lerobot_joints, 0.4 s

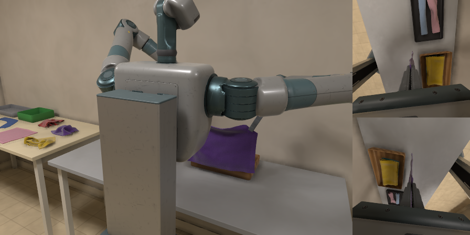R joints 96 53 -100 110 -72 63 -39, 569 -192 1127, -1 44 -90, -100 -1 1, 4. L joints 127 29 -143 111 -63 49 -34, 569 199 1128, 0 -7 -100, 100 0 0, 3. Torso joints 861. Base. Camera -666 -417 1532, 85 45 -28, 47 -88 1
{"right_j1.pos": 95.6, "right_j2.pos": 53.4, "right_j3.pos": -100.0, "right_j4.pos": 109.7, "right_j5.pos": -72.5, "right_j6.pos": 62.8, "right_j7.pos": -39.2, "right_grip.pos": 3, "left_j1.pos": 127.0, "left_j2.pos": 29.2, "left_j3.pos": -143.0, "left_j4.pos": 110.8, "left_j5.pos": -62.7, "left_j6.pos": 48.6, "left_j7.pos": -34.1, "left_grip.pos": 2, "t1.pos": 860.6, "forward.pos": 0.0, "left.pos": 0.0, "turn_left.pos": 0.0}

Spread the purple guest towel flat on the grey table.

{"right_j1.pos": 94.9, "right_j2.pos": 53.4, "right_j3.pos": -100.4, "right_j4.pos": 110.1, "right_j5.pos": -73.6, "right_j6.pos": 62.1, "right_j7.pos": -39.4, "right_grip.pos": 3, "left_j1.pos": 126.2, "left_j2.pos": 29.4, "left_j3.pos": -143.0, "left_j4.pos": 111.4, "left_j5.pos": -64.1, "left_j6.pos": 48.0, "left_j7.pos": -33.0, "left_grip.pos": 0, "t1.pos": 860.0, "forward.pos": -0.1, "left.pos": 0.2, "turn_left.pos": 0.0}
